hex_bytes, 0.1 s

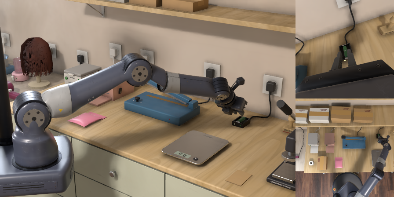R 357 757 1730, 46 67 58, 79 -1 -62, 18. Camera 823, 0 37 93, 100 1 0

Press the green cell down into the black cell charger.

7F5801713801785803D50
